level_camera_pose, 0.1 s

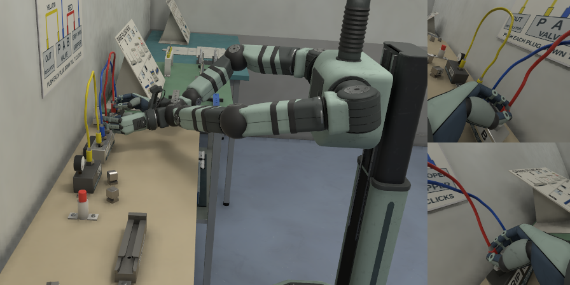R -286 535 1545, -91 17 -38, -41 -13 91, 8, tips 14 29 104, 20 49 105, 5 50 106, -8 36 47. L -283 535 1397, -91 18 38, 38 -4 92, 7, tips 14 -27 105, 22 -45 106, 7 -49 106, -8 -36 47. Base. Camera 621, 3 39 92, 100 -7 0
R429634636409517462459487591008t500500500i500500500m500500500r500500500 L429634599409518538538496592007t500500500i500500500m500500500r500500500 B500500500

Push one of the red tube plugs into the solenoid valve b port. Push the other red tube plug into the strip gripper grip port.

R429638636410519462459487590000t501520492i498489496m500489495 L429638599410520538538497592000t501476491i495512495m498512494
